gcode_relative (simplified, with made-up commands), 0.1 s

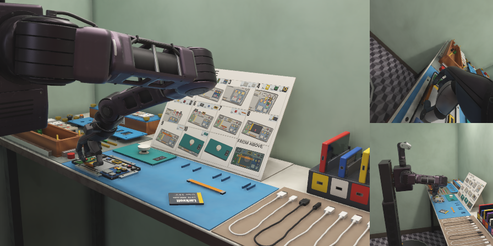R 345 135 13, 0 0 -100, -1 100 0, 25, tips 13 13 91, 14 64 91, 5 38 54, -8 35 49, -18 35 44. Base. Camera -247 -711 387, 74 63 -24, 65 -76 3

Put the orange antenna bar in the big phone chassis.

G91 G1 X0.2 Y0.0 Z-0.6 A0.0 B0.0 C0.0 S9.6
